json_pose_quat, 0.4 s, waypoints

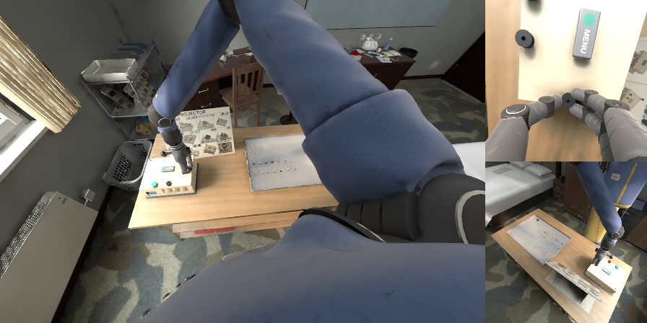R 707 17 921, 0 -1 -100, 97 -25 0, 13, tips 0 -18 176, 15 18 178, -15 18 178. Base. Head -26 53. Camera 126 -35 1645, 54 -26 -80, -43 -90 0
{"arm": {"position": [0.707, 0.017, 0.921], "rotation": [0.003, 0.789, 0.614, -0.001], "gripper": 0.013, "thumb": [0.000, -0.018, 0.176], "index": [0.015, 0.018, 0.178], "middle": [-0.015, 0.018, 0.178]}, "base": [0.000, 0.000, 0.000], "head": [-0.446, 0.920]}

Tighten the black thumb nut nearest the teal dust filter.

{"arm": {"position": [0.708, 0.018, 0.922], "rotation": [0.002, 0.916, 0.402, -0.002], "gripper": 0.000, "thumb": [0.000, 0.000, 0.168], "index": [0.015, 0.003, 0.172], "middle": [-0.015, 0.005, 0.173]}, "base": [0.000, 0.000, 0.001], "head": [-0.441, 0.919]}
